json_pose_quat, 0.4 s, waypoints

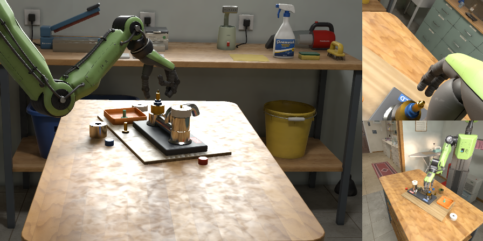R 598 -219 124, 1 2 -100, 97 -25 1, 52, tips 14 13 124, 24 80 125, 7 79 126, -10 40 66. Base. Camera -503 -1512 547, 65 70 -28, 74 -67 4
{"arm": {"position": [0.598, -0.219, 0.124], "rotation": [0.005, -0.791, -0.612, -0.012], "gripper": 0.052, "thumb": [0.014, 0.013, 0.124], "index": [0.024, 0.080, 0.125], "middle": [0.007, 0.079, 0.126], "ring": [-0.010, 0.040, 0.066]}, "base": [0.000, 0.000, 0.000]}

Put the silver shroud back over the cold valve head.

{"arm": {"position": [0.598, -0.218, 0.155], "rotation": [0.000, -0.781, -0.625, -0.002], "index": [0.024, 0.081, 0.125], "ring": [-0.010, 0.040, 0.065]}}
